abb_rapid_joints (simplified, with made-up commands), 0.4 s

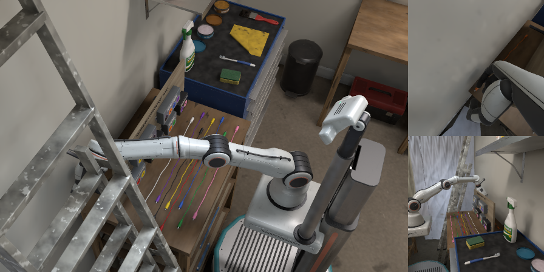R joints -28 60 33 -38 84 88, 832 379 148, 22 54 -81, 32 -83 -47, 23, tips 24 36 154, 24 97 157, 9 62 106, -14 57 94, -31 56 85. Torso joints 517. Base. Camera 77 1104 1737, 20 -58 -79, -92 -38 5
MoveAbsJ [-28.0,59.6,32.5,-38.3,83.9,88.4], v10, fine, tool0;
g_MoveTo 22.5;
Set_thumb [23.7,35.7,154.4];
Set_index [24.0,97.3,156.6];
Set_middle [8.8,61.9,105.6];
Set_ring [-13.7,57.4,94.1];
Set_little [-30.6,55.6,84.6];
Set_torso [516.8];
Set_base [0.0,0.0,0.0];

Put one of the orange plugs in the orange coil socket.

MoveAbsJ [-31.4,64.9,34.1,-48.0,80.7,96.9], v200, fine, tool0;
g_MoveTo 22.1;
Set_thumb [24.0,36.5,155.2];
Set_index [24.2,96.9,156.6];
Set_middle [8.7,62.0,105.4];
Set_ring [-13.8,57.7,93.8];
Set_little [-30.4,55.6,85.0];
Set_base [0.0,-0.1,0.0];
